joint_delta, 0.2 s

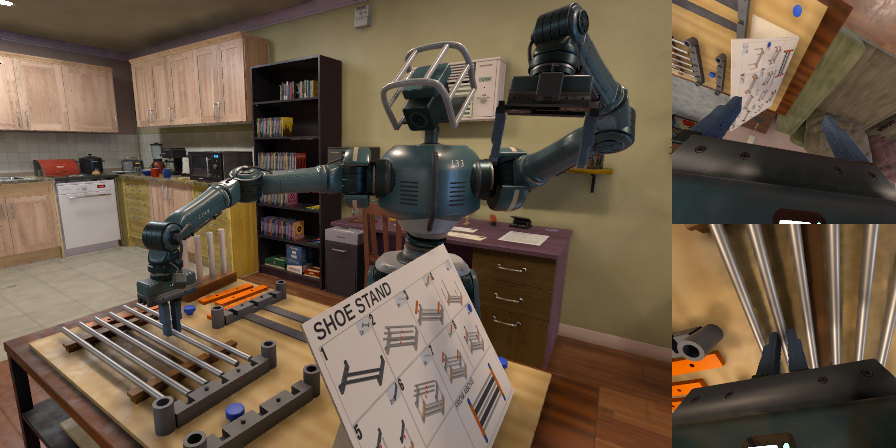R joints 90 67 -110 56 -78 73 -74, 465 -590 42, 0 1 -100, 87 -49 0, 11. L joints 115 22 -78 66 -82 100 -152, 558 99 420, 29 -18 -94, 35 93 -7, 110. Torso joints 384. Base. Camera 1194 -138 436, -97 -12 -20, -12 99 0

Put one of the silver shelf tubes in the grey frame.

R568521482550482542531489 B500500500
